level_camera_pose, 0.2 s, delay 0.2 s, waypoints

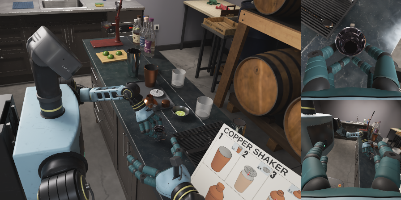R 39 504 488, -46 7 89, 88 -10 46, 112, tips 19 -66 131, 19 66 131, -19 66 131, -19 -66 131. L 68 771 886, 54 76 -35, -54 0 -84, 37, tips 19 26 131, 19 -27 131, -19 -10 127, -19 10 127. Base. Camera 812, 3 55 83, 100 -6 0
R510626372454507589588490546112t500500500i500500500m500500500r500500500 L517693471554576465446500416037t500500500i500500500m500500500r500500500 B500500500

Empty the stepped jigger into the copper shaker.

L517693471554576465446500416023t500491498i500514497m500496501r500504501
